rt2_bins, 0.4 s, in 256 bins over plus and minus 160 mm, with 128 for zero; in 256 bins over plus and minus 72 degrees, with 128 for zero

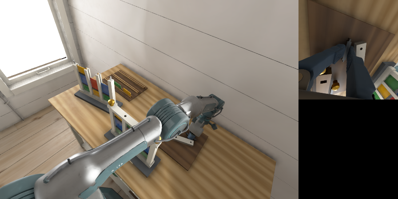R 663 -242 761, -34 3 -94, -93 11 34, 10. Base. Camera 141 -202 1500, 60 32 -73, 56 -82 11

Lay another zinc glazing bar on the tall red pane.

0 126 137 153 128 128 128 235 128 128 128
